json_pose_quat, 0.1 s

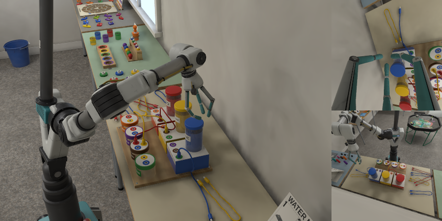R 561 -431 365, 27 -13 -95, -46 85 -24, 28, tips 0 -20 199, 18 10 199, -18 10 199. Base. Camera -251 -1462 1224, 44 72 -54, 84 -54 -3
{"arm": {"position": [0.561, -0.431, 0.365], "rotation": [0.115, -0.252, 0.956, -0.096], "gripper": 0.028, "thumb": [0.000, -0.020, 0.199], "index": [0.018, 0.010, 0.199], "middle": [-0.018, 0.010, 0.199]}, "base": [0.000, 0.000, 0.000]}

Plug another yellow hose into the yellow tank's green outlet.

{"arm": {"position": [0.561, -0.430, 0.365], "rotation": [0.116, -0.252, 0.956, -0.098], "thumb": [0.000, -0.021, 0.199], "index": [0.017, 0.010, 0.199], "middle": [-0.018, 0.010, 0.200]}, "base": [-0.007, -0.047, 0.052]}
